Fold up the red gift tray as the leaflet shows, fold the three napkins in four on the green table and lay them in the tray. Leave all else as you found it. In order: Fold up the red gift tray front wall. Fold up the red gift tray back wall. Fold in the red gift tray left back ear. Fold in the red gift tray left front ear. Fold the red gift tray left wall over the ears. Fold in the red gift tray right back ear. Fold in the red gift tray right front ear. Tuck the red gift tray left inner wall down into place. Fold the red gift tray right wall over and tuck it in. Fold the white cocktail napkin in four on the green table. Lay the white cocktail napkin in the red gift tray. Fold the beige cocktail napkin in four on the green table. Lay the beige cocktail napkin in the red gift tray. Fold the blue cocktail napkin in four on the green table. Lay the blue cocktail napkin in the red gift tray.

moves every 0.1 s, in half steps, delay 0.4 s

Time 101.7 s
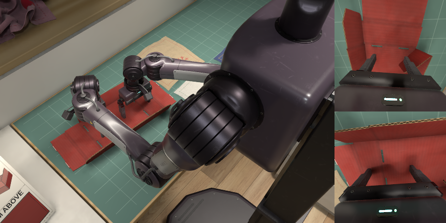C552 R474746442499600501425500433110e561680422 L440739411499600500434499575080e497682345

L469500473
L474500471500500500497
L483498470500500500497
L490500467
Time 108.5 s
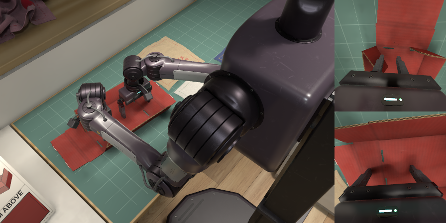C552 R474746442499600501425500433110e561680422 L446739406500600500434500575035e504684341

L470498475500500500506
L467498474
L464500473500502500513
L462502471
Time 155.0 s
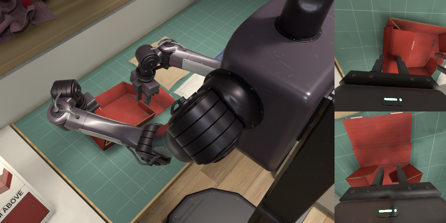C552 R479739442489599490566500425036e565681419 L438732412515598516573478565037e496676358

R496500472e498498501
R499498479
R500500487
R500500496
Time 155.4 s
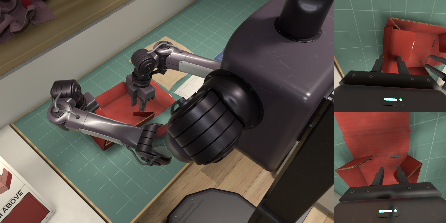C552 R476739435487598488566500425036e564681419 L438732412515598516573478565037e496677358

hold
hold
hold
hold
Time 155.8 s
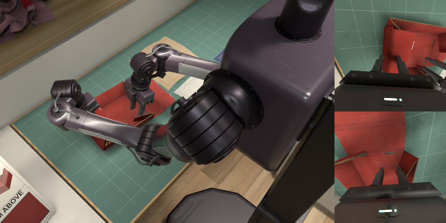C552 R475739432486598488566500425036e564681419 L438732412515598516573478565038e496676358

hold
R502500499
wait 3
R508500505
R517500513502500499500
R526498518504500499500
R532498522503500497500
R533498526502500495500
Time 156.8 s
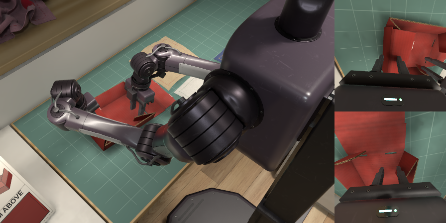C552 R475739433486598488566500425036e564681419 L438732412515597516573478565038e496676358

R531496527505500496500
R534496528505500496500 L507518489
R534492530504500494500
R527488526504500494500
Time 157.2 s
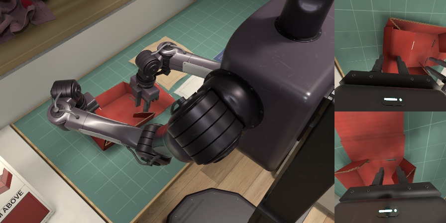C552 R481739437488599489566500424036e567682418 L438732412515597516573478565038e496676358

R518488521504500494500
R510492511e499502492
Re509504490
Re514506491
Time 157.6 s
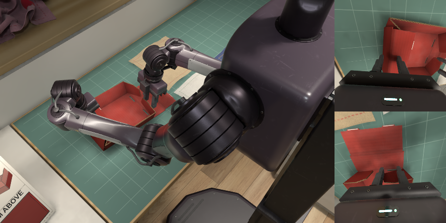C552 R489738444491599493566500424036e568683416 L438732412515598516573478565038e496676358

L507516489
Re515504494
hold
Re513504495
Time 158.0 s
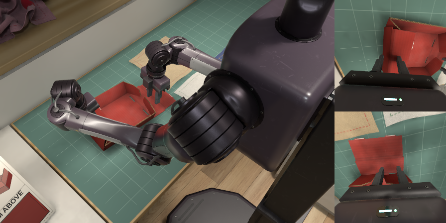C552 R491737446494600494566500425036e569683414 L438732412515597516573478565038e496676358

R501498502500500500516
R500482506502500499500
R494464513503500497531e491498505
R490464512505500496500e485496512
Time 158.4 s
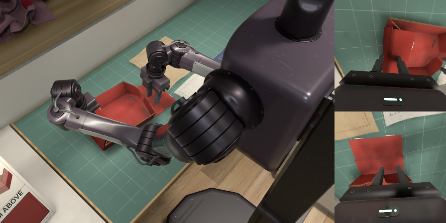C552 R490737446494600494566500425036e572684412 L438732412515598516573478565037e496676358

R487474511505500496530e480494516
R482484509
R482492502503500497500
R487494499
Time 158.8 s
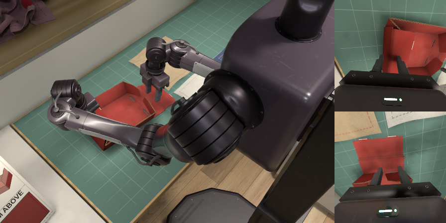C552 R490733448495600495566500425051e572684411 L438732412515598516573478565037e496677358

hold
R499500498500500500515
R492498496e497498510
R478496493501500497509
